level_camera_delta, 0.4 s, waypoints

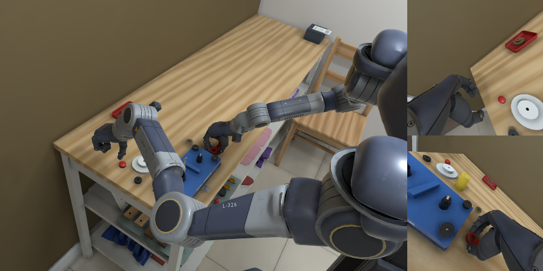R 159 805 831, 0 100 0, -90 0 44, 21, tips 15 26 124, 24 64 125, 6 61 126, -10 40 66, -21 39 60. L -172 714 678, 0 100 0, 85 0 -52, 39, tips 15 -20 124, 24 -73 125, 6 -74 125, -10 -40 66, -22 -39 59. Base. Camera 820, 10 66 74, 99 -15 0

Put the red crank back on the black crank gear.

R500499500500500500482t501514496i499495498m500493497r500500497l500500497 L500500499500500500499t500500500i500500500m500500500r500500499l501500499 B500500500
